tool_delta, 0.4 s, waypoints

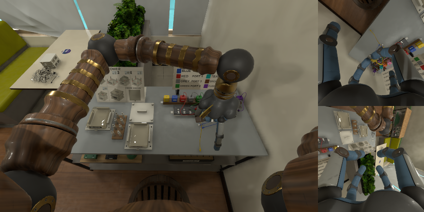R 128 77 510, -71 71 0, -50 -50 71, 56, tips 0 -38 179, 38 0 179, 0 38 179, -38 0 179. L 230 479 268, 14 99 0, -99 14 9, 8, tips 0 13 163, 116 0 177, 1 -15 163, -115 0 177. Base. Head 0 54. Camera 886, 0 81 58, 100 0 0

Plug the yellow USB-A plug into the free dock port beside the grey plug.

R500500499500500500501t500500500i500500500m500500500r500500500 L457538416518495526492t500492494i501500500m500514489r500500500 B500500500 E500500
